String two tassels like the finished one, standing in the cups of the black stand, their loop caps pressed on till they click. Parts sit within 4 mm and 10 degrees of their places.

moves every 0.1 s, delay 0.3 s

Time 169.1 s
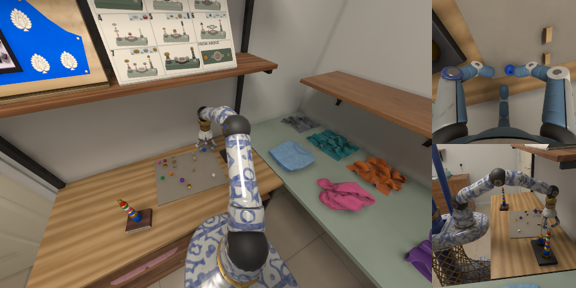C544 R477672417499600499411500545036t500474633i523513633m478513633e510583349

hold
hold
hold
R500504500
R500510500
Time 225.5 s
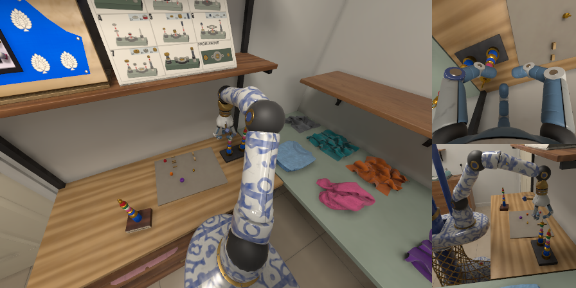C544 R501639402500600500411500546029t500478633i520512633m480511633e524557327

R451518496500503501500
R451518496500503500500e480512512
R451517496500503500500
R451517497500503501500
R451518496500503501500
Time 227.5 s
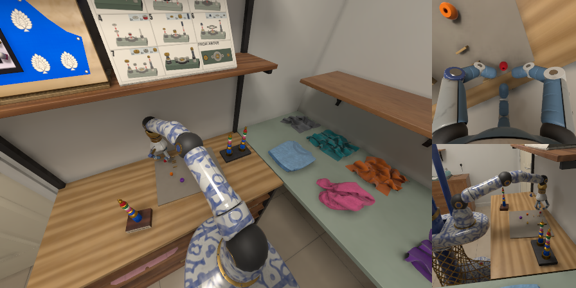C544 R415672395499600499422500563029t500478633i520512633m480511633e472594341

R501509500
R501513500
R500515500t500502500i498499500m502499500
R500514500t500505500i495497500m504498500
R500511500m504498500
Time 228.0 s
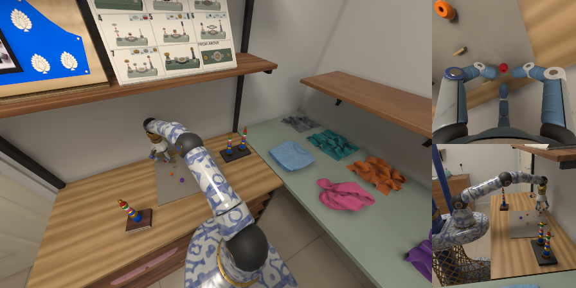C544 R415676395499600499422500563029t500478633i520512633m480511633e472595341

R501507500t500504500i495497500m504498500
Rt500504500i495497500m504498500
Rt500504500i495497500m504498500
Rt500504500i495497500m504497500
Rt500504500i495497500m504497500
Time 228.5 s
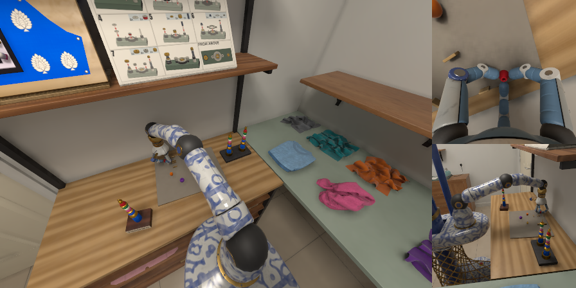C544 R415681395499600499422500563017t500483633i514508633m485509633e472597342

Rt500501499i498498498m502499499
R500500500t500503497i495497495m505497496
R500494500m505497495
R501486500
R507475501m505498496
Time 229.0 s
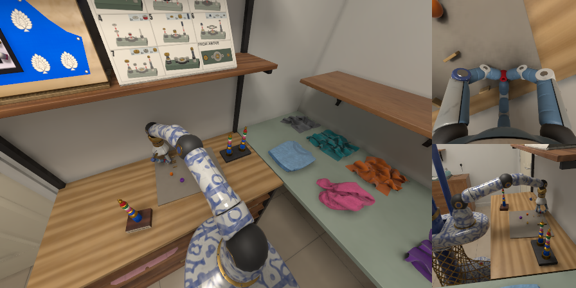C544 R415681395499600499422500563012t500485633i511506633m487507633e472597342

R515467502500499500500
R528467503500498500500
R539472505500497500500e533468500
R546475506
R547475506499497499500
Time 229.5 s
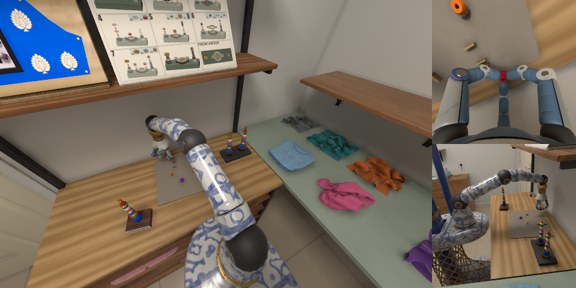C544 R422668396499600499421500561013t500485633i511507633m487507633e478586341

R547476506499497499500
R547476506500497500500
R547476506500497500500
R547476506499497499500
R547476506499497499500
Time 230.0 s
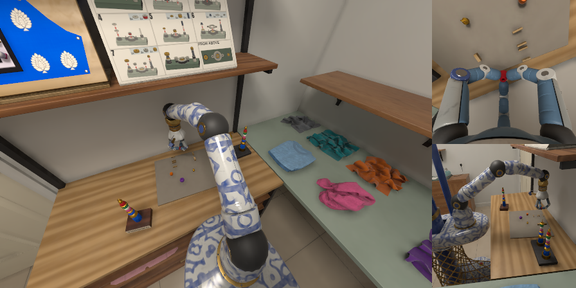C544 R447654399499600500418499557013t500485633i511507633m487507633e497570338

R547476506500498499500
R547476506500498500500
R547477506499497500500
R547479506499497499500
R546481506500497499500e522495494
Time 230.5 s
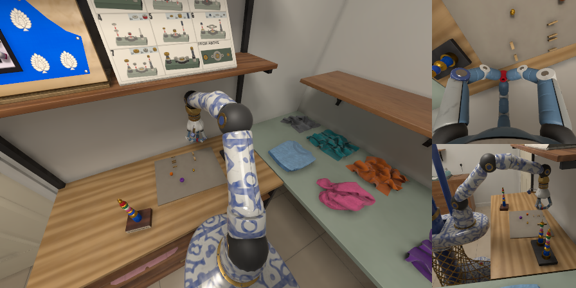C544 R476639403499600500414499552013t500485633i511507633m487507633e511561332

R546485506500497499500
R546490506500498500500
R544495506500498500500
R542499506500498499500
R534501505500498499500
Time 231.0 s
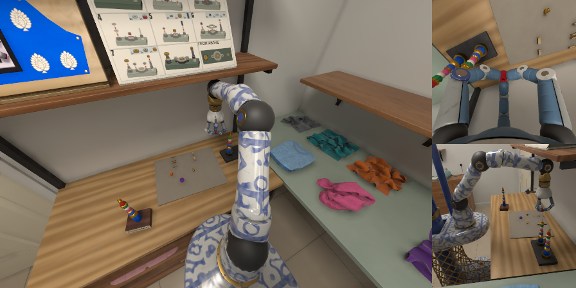C544 R499631406499600500412499547013t500485633i511507633m487507633e523558329

R523500503
R512500501500499500500
hold
R500500500
hold
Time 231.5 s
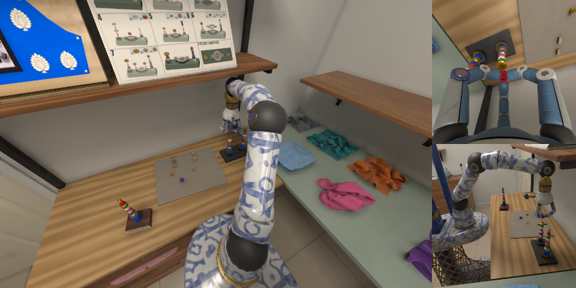C544 R515631408499600500410499544013t500485633i511507633m487507633e529559328

R500500500
R500501500
R500503500
R501504500
R501504500
R500503500
R500503499
